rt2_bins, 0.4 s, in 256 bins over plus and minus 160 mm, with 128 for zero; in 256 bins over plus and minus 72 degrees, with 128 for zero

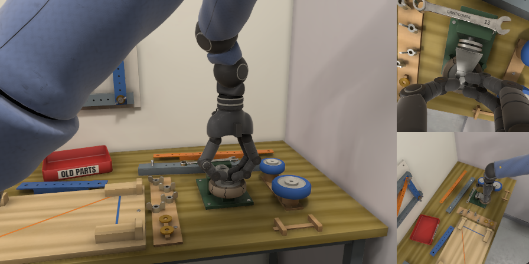R 404 -711 68, -1 1 -100, 3 -100 -1, 5, tips 0 -16 158, 15 13 160, -15 10 159. Base. Camera -316 -415 434, 91 -28 -30, -30 -96 -2

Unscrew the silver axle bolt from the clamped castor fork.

0 129 132 129 128 128 62 231 128 127 128 128 130 128 128 132 129 128 128 128
